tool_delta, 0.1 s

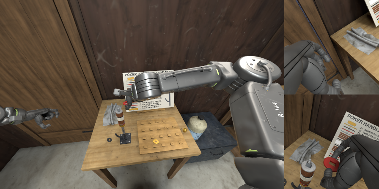R -72 310 313, -36 93 -3, -14 -2 99, 12, tips 15 22 90, 15 56 91, 5 38 53, -9 35 48, -18 35 43. L -457 420 299, 34 94 -2, -5 0 -100, 25, tips 13 -13 91, 14 -65 92, 5 -36 62, -8 -33 56, -18 -33 50. Base. Camera 621, 0 62 78, 100 0 0

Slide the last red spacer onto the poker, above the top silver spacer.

R506501515498500503488t500504498i501494498r500500500l500499500 L500500500500500500501t500500500i500500500m500499500r500500500l500500500 B500500500
